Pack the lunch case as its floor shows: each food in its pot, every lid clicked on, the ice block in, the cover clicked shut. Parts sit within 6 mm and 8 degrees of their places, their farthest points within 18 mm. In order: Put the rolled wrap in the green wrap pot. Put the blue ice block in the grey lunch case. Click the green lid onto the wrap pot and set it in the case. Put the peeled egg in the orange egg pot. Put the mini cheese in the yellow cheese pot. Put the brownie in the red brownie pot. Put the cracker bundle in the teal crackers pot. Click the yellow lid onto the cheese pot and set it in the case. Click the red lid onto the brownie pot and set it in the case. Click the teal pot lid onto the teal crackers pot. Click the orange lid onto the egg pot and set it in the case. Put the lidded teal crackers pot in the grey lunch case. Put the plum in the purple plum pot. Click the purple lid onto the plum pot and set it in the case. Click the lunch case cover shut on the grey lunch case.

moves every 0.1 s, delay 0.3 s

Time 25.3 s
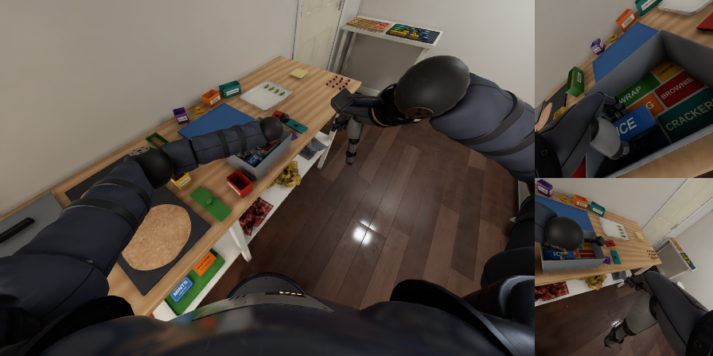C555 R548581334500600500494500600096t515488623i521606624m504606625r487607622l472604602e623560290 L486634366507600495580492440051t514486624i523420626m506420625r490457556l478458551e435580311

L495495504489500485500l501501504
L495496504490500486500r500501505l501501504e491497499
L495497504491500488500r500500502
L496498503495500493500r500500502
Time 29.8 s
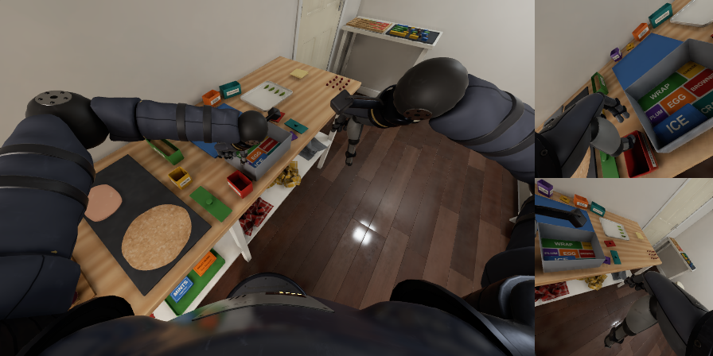C555 R548581334500600500494500600096t515488623i521606624m504606625r487607622l472604602e624559290 L473615347501600500575500434031t515477624i523430625m506431625r490459566l478461559e416549311

L470517467499505501500
L473518469500505501500e475505482
L480518477500503500500m500499500
L488517486500502500500
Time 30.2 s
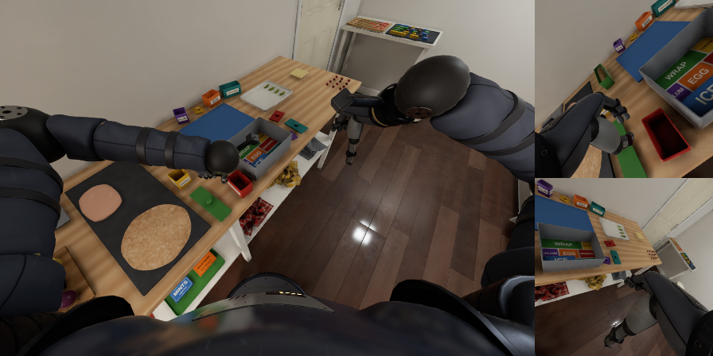C555 R548581334500600500494500600096t515488623i521606624m504606625r487607622l472604602e624559289 L460621332501600500570500429024t515472624i523433625m506433625r490460565l479461559e401552303

L494512493
L498505498
hold
hold
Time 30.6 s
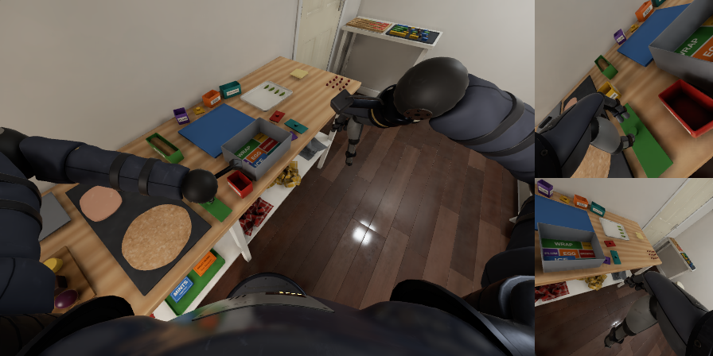C555 R548581334500600500494500600096t515488623i521606624m504606625r487607622l472604602e624559290 L451630321500600500566500425029t515475624i523431626m506431625r490460566l479461560e392555297

hold
L500506500
L500511501
L500513501
